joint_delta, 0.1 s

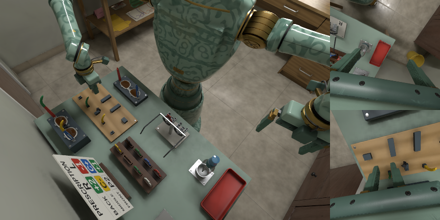R joints 108 50 -116 108 -114 84 -135, 470 -255 93, 1 0 -100, 22 97 0, 26. L joints 153 77 -125 106 155 -132 77, 398 434 310, 0 0 -100, 0 100 0, 110. Torso joints 311. Base. Camera 736 235 759, -45 -22 -86, -53 85 6

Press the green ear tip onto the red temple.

R486465507405520491443500 B500500500
